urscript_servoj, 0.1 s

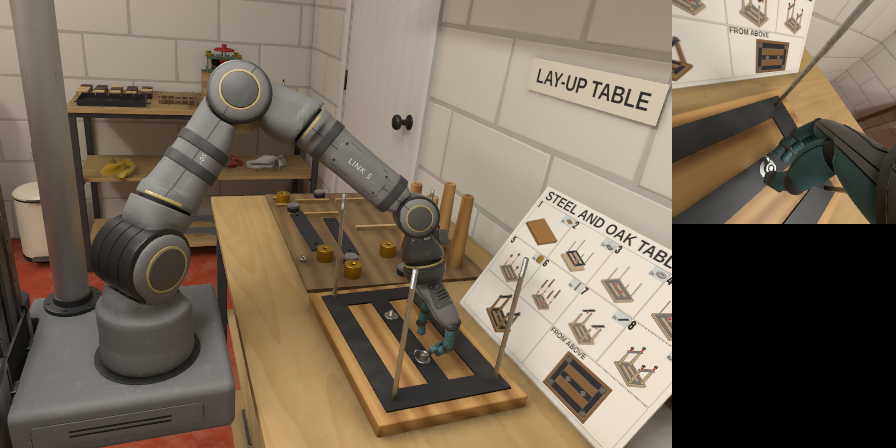R joints -38 33 -52 106 14 40 56, 498 -67 73, -2 30 -95, 33 -90 -29, 23, tips 13 21 105, 20 57 106, 6 57 106. Torso joints 522. Base. Camera 90 -668 571, 32 86 -40, 95 -31 9
servoj([-0.6631, 0.5806, -0.9016, 1.8495, 0.2495, 0.6902, 0.9823])
rq_move(182)
set_thumb([0.013, 0.021, 0.105])
set_index([0.020, 0.057, 0.106])
set_middle([0.006, 0.057, 0.106])
set_torso([0.522])
set_base([0.000, 0.000, 0.0000])

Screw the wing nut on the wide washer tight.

servoj([-0.2868, 0.4156, -0.5306, 1.8999, 0.3193, 0.5235, 0.1219])
rq_move(185)
set_thumb([0.013, 0.023, 0.104])
set_index([0.020, 0.056, 0.106])
set_middle([0.006, 0.055, 0.106])
set_base([0.000, 0.000, 0.0001])
